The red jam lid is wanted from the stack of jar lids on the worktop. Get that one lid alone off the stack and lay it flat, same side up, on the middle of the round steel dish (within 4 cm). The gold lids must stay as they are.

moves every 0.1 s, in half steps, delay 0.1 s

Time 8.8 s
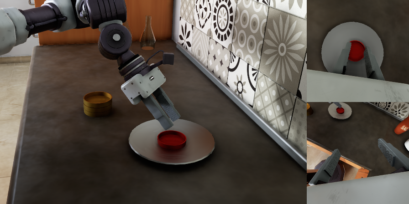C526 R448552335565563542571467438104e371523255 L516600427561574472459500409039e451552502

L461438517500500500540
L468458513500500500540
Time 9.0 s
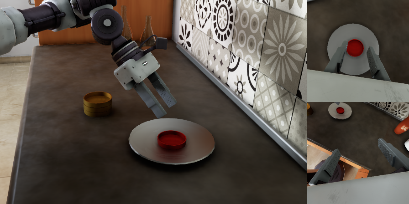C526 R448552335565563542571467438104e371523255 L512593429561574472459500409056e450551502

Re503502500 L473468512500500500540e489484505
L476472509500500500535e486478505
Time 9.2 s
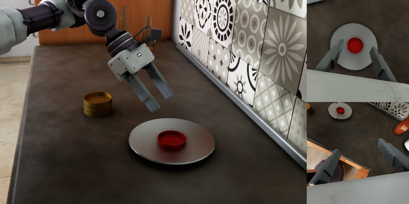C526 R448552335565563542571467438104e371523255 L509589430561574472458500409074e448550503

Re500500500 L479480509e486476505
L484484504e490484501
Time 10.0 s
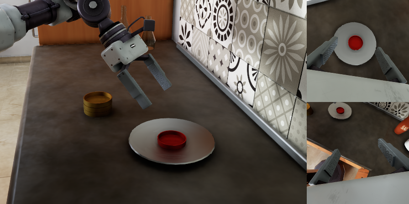C526 R448552335565563542571467438104e371523255 L506585432561574472459500409104e445546505

hold
hold
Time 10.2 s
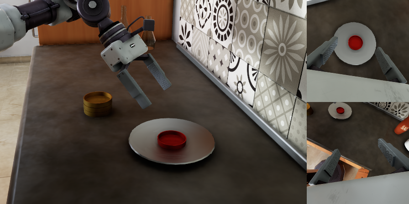C526 R448552335565563542571467438104e371523255 L506585432561574472459500409104e445546505

hold
hold
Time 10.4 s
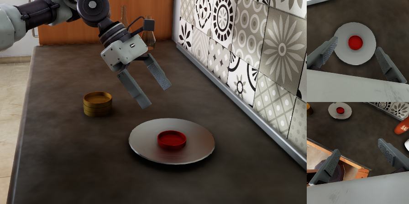C526 R448552335565563542571467438104e371523255 L506585432561574472459500409104e445546505

hold
hold
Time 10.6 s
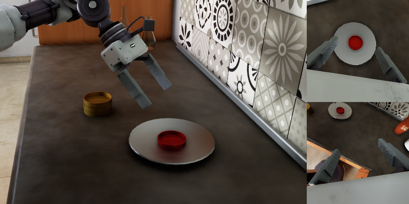C526 R448552335565563542571467438104e371523255 L506585432561574472459500409104e445546505

hold
hold
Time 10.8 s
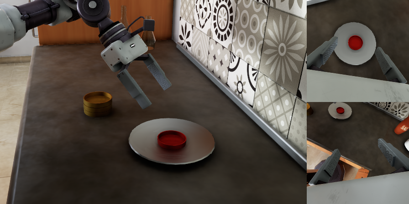C526 R448552335565563542571467438104e371523255 L506585432561574472459500409104e445546505

hold
hold
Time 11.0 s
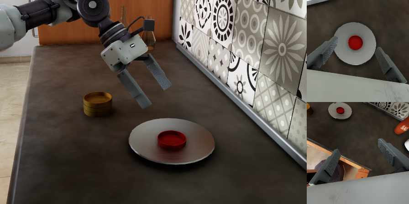C526 R448552335565563542571467438104e371523255 L506585432561574472459500409104e445546505

done
